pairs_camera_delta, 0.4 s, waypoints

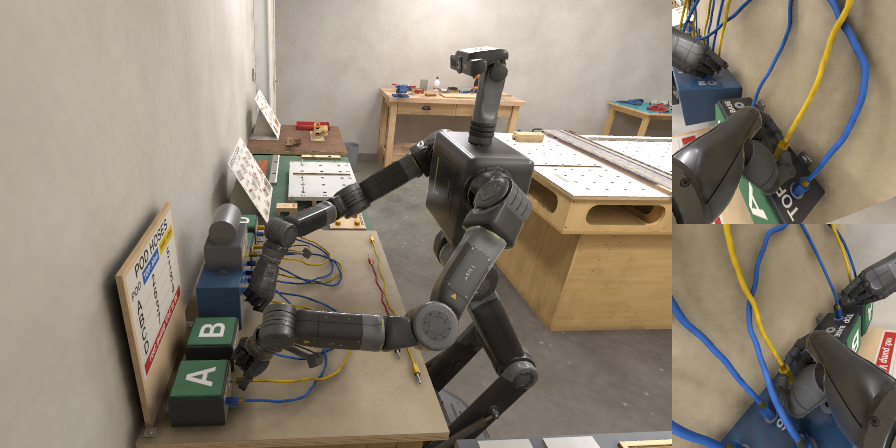R -236 225 1245, -58 63 52, 16 71 -68, 1, tips 19 35 106, 19 58 109, 7 45 62, -10 43 56, -22 42 51. L -211 358 969, -56 83 6, 4 10 -99, 3, tips 18 -34 105, 18 -59 107, 7 -45 62, -10 -43 56, -22 -42 51. Base. Camera 784, 5 -90 -43

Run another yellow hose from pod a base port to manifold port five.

R: position x=-3 y=-4 z=-3 rotation rx=-1.3 ry=-10.5 rz=+11.3 grip=-1 thumb thumb_x=+2 thumb_y=+24 thumb_z=-16 index index_x=+5 index_y=-24 index_z=-18 middle middle_x=+0 middle_y=+0 middle_z=+0 ring ring_x=+0 ring_y=+1 ring_z=-1 little little_x=+0 little_y=-1 little_z=+0 | L: position x=-5 y=-4 z=-1 rotation rx=-1.2 ry=-2.1 rz=+14.2 grip=-3 thumb thumb_x=+1 thumb_y=-20 thumb_z=-11 index index_x=+4 index_y=+20 index_z=-14 middle middle_x=+0 middle_y=+1 middle_z=+1 ring ring_x=+0 ring_y=+0 ring_z=+0 little little_x=+0 little_y=+0 little_z=+0 | base forward=+0 left=+0 turn_left=+0.0
